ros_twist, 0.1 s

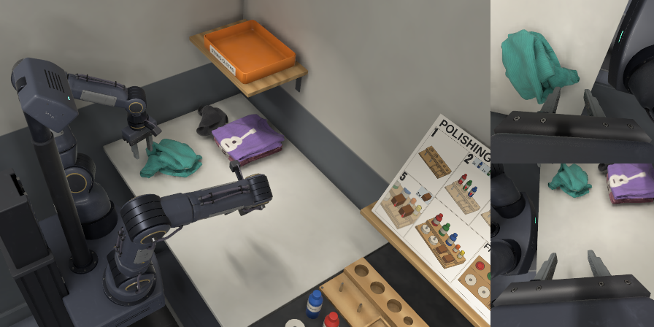R 385 -196 201, 0 57 -82, 100 0 0, 60. L 297 220 116, 0 0 -100, -98 -19 0, 46. Base. Camera -161 -1042 1404, 40 57 -72, 83 -55 3

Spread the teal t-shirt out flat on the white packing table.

right_twist: {linear: {x: 0.000, y: 0.000, z: 0.000}, angular: {x: 0.00, y: 0.00, z: 0.00}}
right_gripper: {position: 0.060}
left_twist: {linear: {x: -0.003, y: 0.009, z: -0.064}, angular: {x: 0.02, y: -0.04, z: 0.68}}
left_gripper: {position: 0.046}
cmd_vel: {linear: {x: 0.000, y: 0.000}, angular: {z: 0.00}}
